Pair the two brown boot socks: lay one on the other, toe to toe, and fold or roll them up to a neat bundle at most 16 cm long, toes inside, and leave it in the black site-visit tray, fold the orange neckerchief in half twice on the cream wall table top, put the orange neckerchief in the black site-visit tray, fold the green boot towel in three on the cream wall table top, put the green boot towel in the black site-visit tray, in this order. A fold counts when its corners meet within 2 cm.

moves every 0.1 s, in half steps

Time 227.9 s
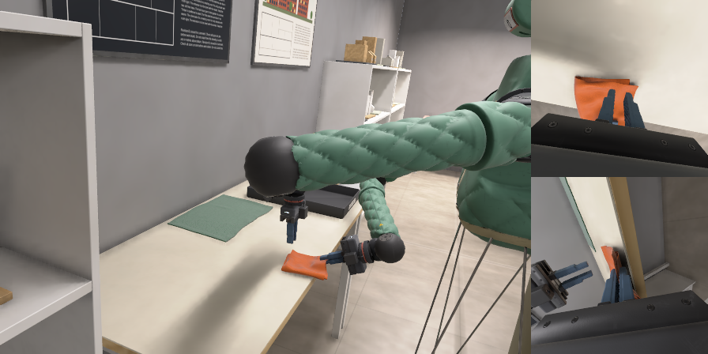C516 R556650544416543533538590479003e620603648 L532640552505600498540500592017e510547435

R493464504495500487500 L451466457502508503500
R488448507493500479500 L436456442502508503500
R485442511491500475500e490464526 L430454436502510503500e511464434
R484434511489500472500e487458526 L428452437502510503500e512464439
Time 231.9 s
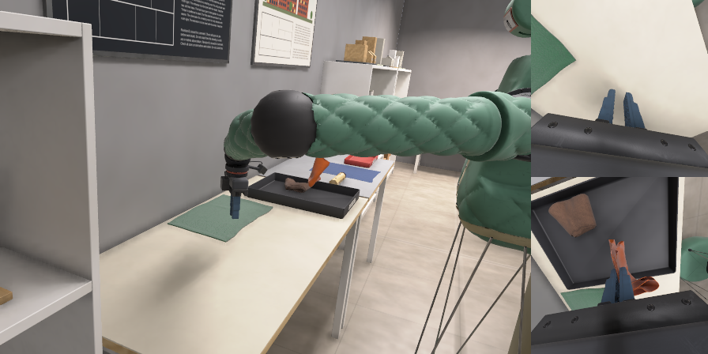C516 R568601698494600502591507458003e699544701 L485616537501600500525500403017e512525418

R511510574502500499500e493504499 L490492503500538500500
R513514568 L492494502500536500500
R512514567 L492494502500538500500
R511514565500500500500 L492494502500538500500
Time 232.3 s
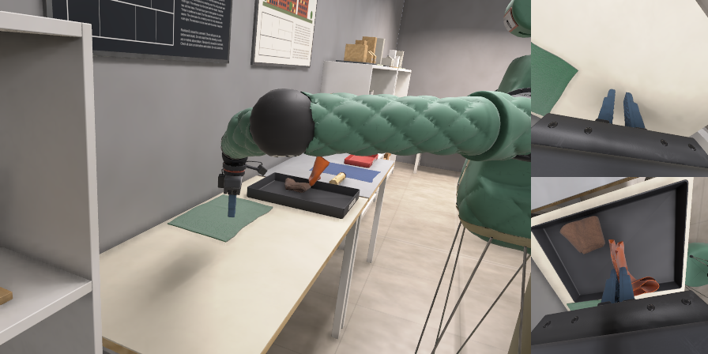C516 R571605714494600503591506459003e701543701 L482615538501600500497500400017e512524419

R511512560 L492494502500536500500
R509510550 L492494502500534500500
R508508539502500499500 L492494502501534502500
R506502519 L494496501501532502500
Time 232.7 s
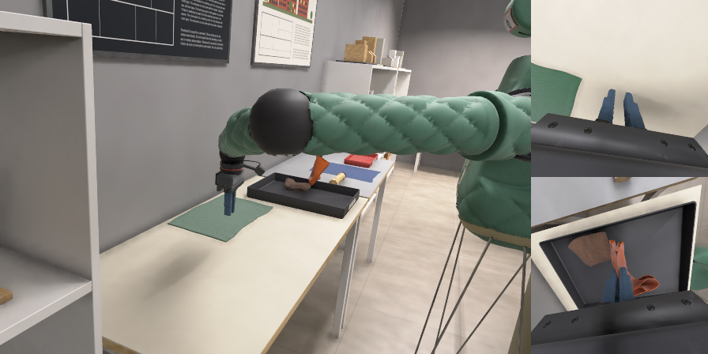C516 R572608726495600502591506459003e701544700 L480614539500600500471500404017e511524420

R503496505 L496496500500526500500
L497496499500514500500
R501496497
hold
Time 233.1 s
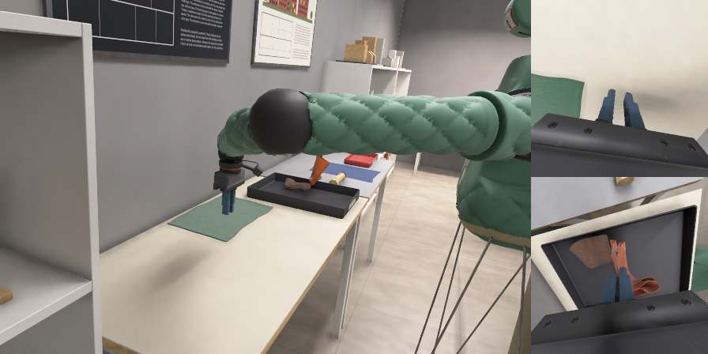C516 R573608727495600503591506459003e701544700 L480614540500600500459500409017e511524421

hold
hold
hold
R502494495
L502498495
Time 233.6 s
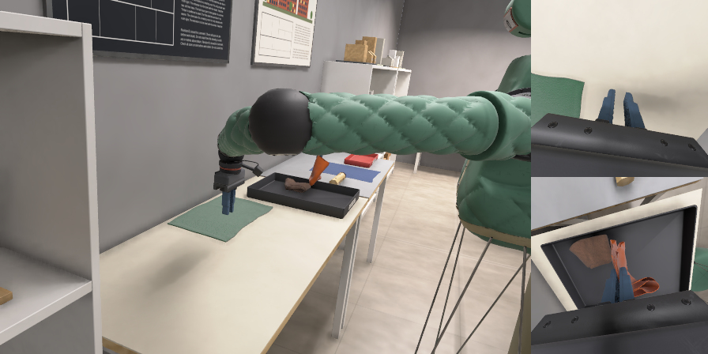C516 R573608727495600503591506459003e701544700 L480614540500600500459500409017e511524421

hold
R501494497
L501496497
hold
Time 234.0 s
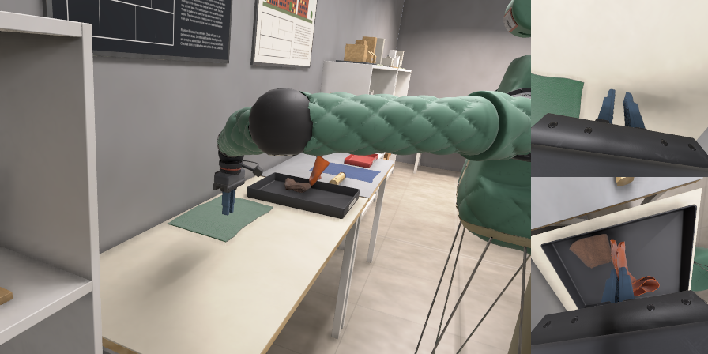C516 R573608726495600503591506459003e701544700 L480614539500600500459500409017e511524421

hold
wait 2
R523498487499506498500
R545500477497510499500
R560500469498514501500
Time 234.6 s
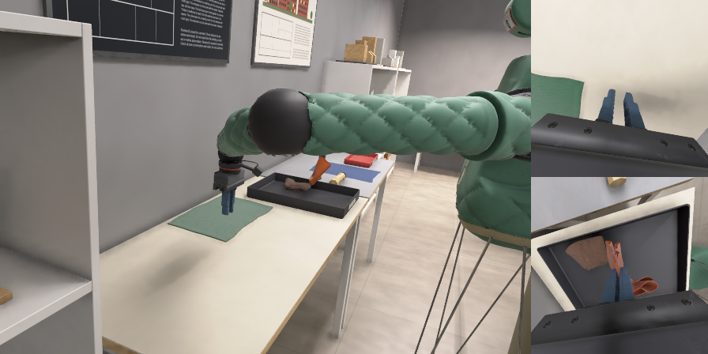C516 R577608724495600502589505455003e705543700 L479614539500600500459500409017e511524421

R566500466498516501500
R566500466497516499500
R562502468497516499500
R557502471498516501500
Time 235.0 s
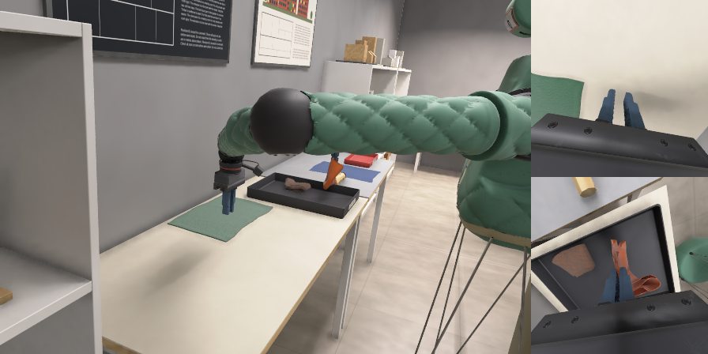C516 R591609717495600502583505445003e719537699 L480614539500600500459500409017e511524421

R557502471497514499500
R555504472499514498500
R550510474499514498500
R541520479498512497500
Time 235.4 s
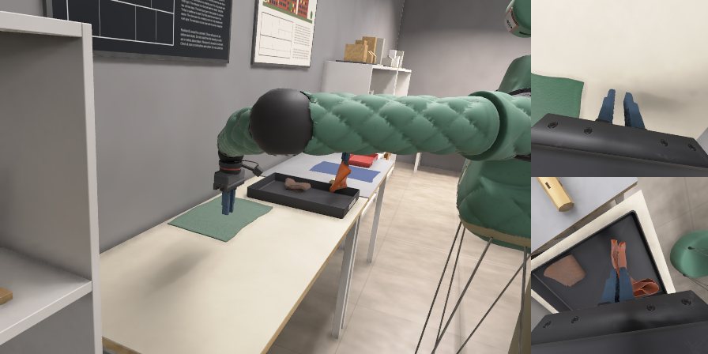C516 R602612712496600502577504436003e729532697 L480614539500600500459500409017e511524421

R530528483497510495500 L501498497
R516536489496508493500
R503540496495508491500
R486536503495504491500
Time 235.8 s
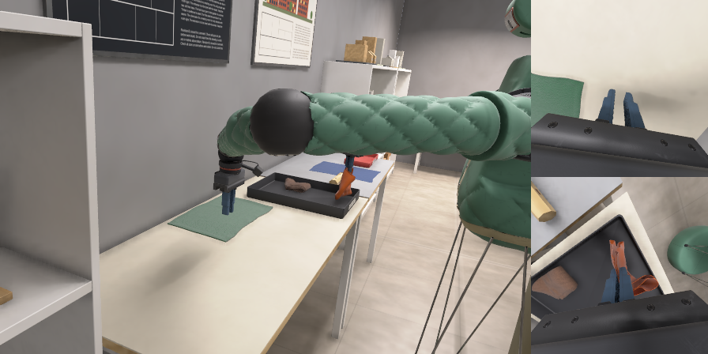C516 R606620710501600499572499431003e728534697 L479614539500600500459500409017e511524421

R474530510497502490500e435538511
R466524512496498489500
R462522514496496489500
R462524514496496489500
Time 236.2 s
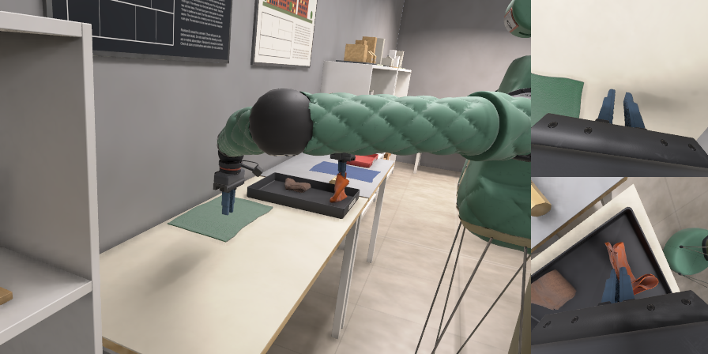C516 R599626713509599495573490432003e717541699 L479614539500600500459500409017e511524421

R463522516495494487500
R464522513493492488500
R469520510494492490500
R482512505496494493500
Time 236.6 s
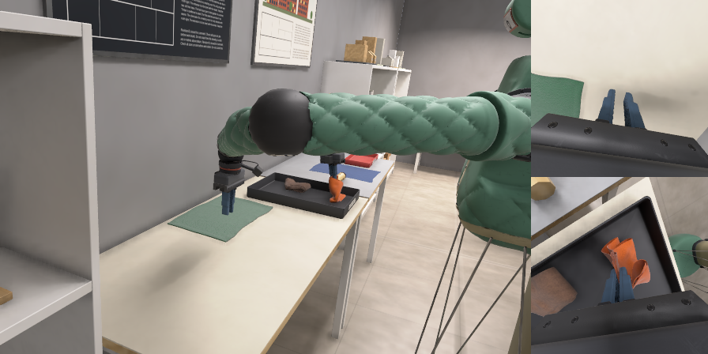C516 R591632717518598491575480436003e704548699 L479614539500600500459500409017e511524421

hold
hold
hold
hold
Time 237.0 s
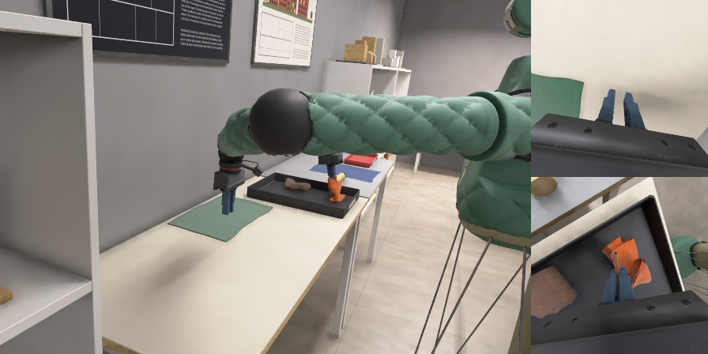C516 R590633717519598490575479437003e702549699 L480614539500600500459500409017e511524421

hold
hold
hold
hold
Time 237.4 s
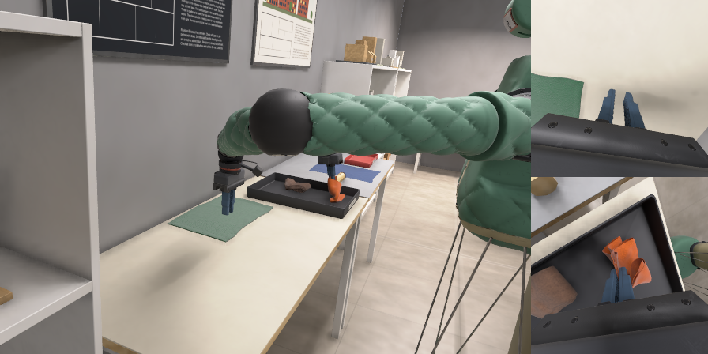C516 R590633717519598490575479437003e702549699 L479614539500600500459500409017e511524421

hold
R496498500498504488500
R490500503494508476500
R485502506492508470500
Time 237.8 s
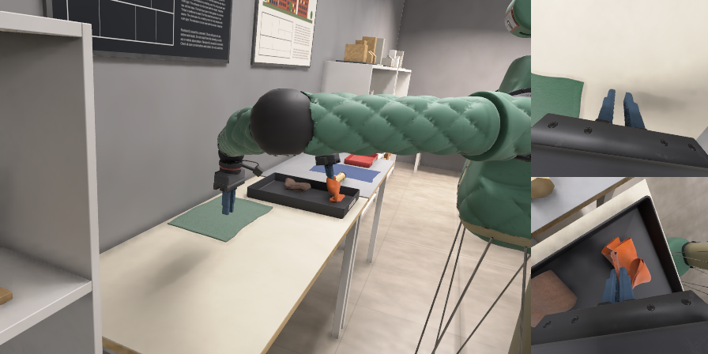C516 R589633718529595486570469436003e696551699 L480614539500600500459500409017e511524421

R486502508492508470500
R487502505492508470500
R489500504492508470500
R490500503494508469500
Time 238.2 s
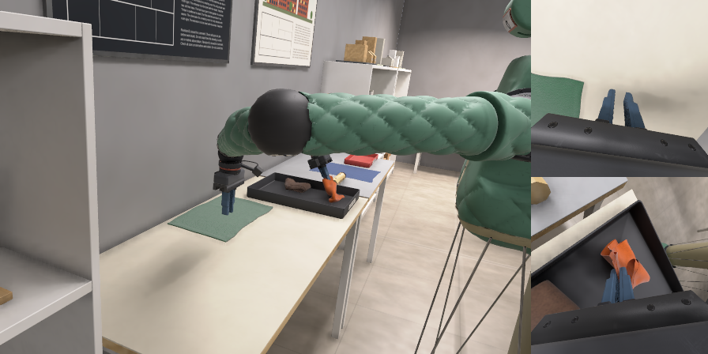C516 R586635720548585478557450434003e681556698 L479614539500600500459500409017e511524421

R490502503494506469500e400514480
R490504503492504470500e395500481
R489502504493504472500e389478482
R490504503493504472500e383460478
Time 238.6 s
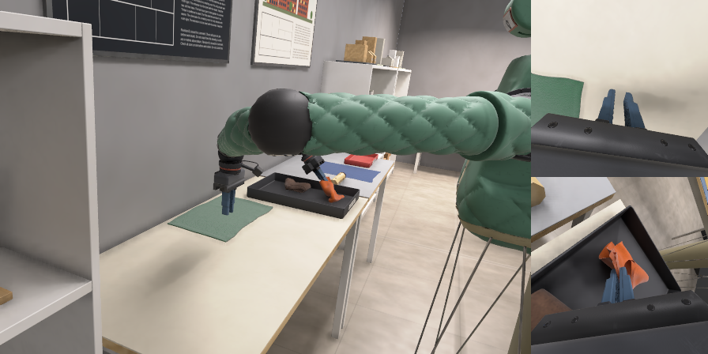C516 R583637721565570471541435436003e663555695 L479614539500600500459500409017e511524421

R491500505494504473500e375454473
R494496506496504481500e399466471
hold
hold
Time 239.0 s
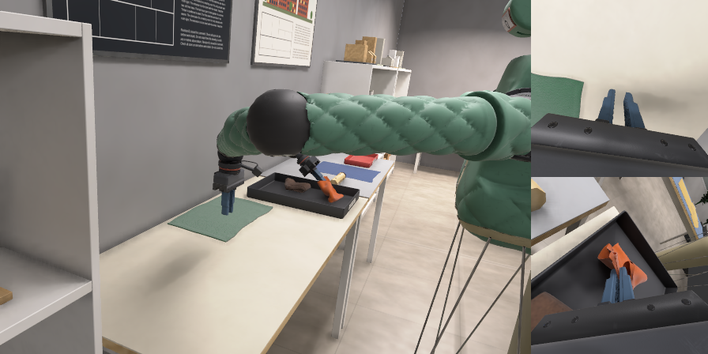C516 R582637722572562468532429437003e648546693 L479614539500600500459500409017e511524421

hold
R503496496
hold
hold
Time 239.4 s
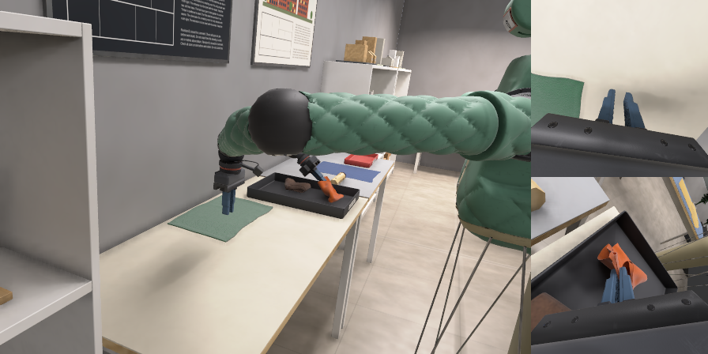C516 R582637722572562468533429437003e648546693 L480614539500600500459500409017e511524421

R500496496
hold
R503496496
hold
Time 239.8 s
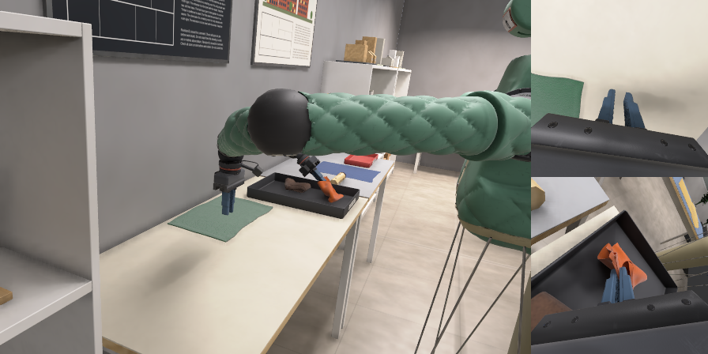C516 R582637722572562468533429437003e648546693 L479614539500600500459500409017e511524421

hold
R493504499496494509500
R486510503493488520500
R482514505493484524500
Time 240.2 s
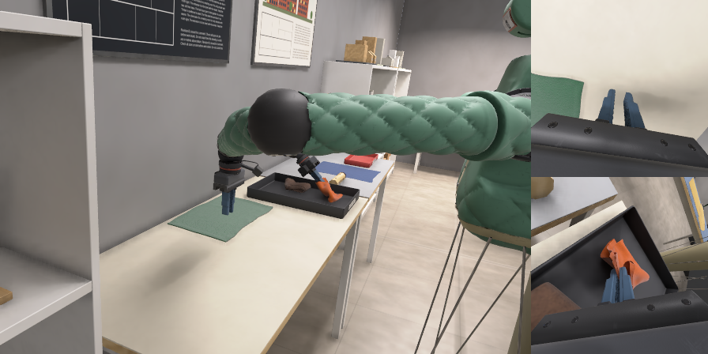C516 R580639723567567469543431442003e649546693 L479614539500600500459500409017e511524421

R483516507494484526500
R484518504494482526500
R484520504494482526500
R484524504496482525500
